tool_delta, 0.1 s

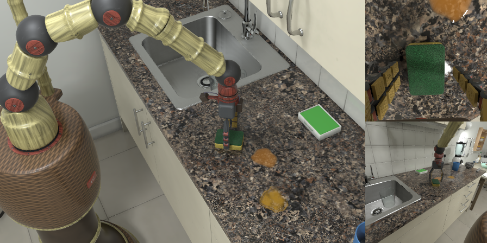R 52 1298 1194, -1 100 0, -21 0 -98, 94. Camera 2252, -6 71 70, 100 8 0

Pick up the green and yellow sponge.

R500500510501501500460
